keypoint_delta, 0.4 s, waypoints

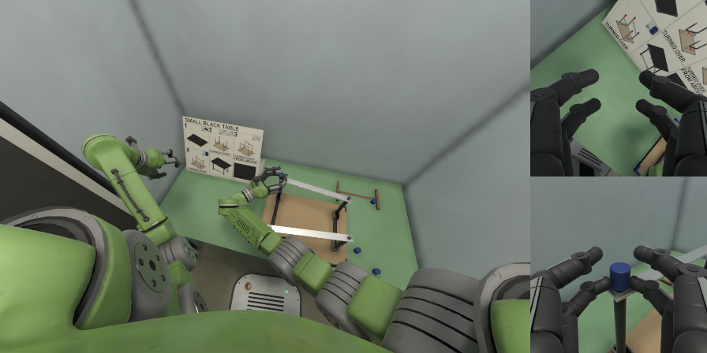R 69 620 427, 82 -1 57, 57 -1 -82, 32, tips 19 -24 147, 18 24 147, -18 17 145, -18 -16 144. L -370 533 409, 1 87 50, 82 -30 49, 42, tips 19 29 147, 18 -29 147, -18 -28 147, -18 29 147. Base. Camera 834, 0 83 56, 100 0 0

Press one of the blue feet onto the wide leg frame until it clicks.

R500500500498500504503500496t500497500i500503500m500503500r500498500 L500500500504499502497502497t500500500i500499500m500500500r500500500 B500500500
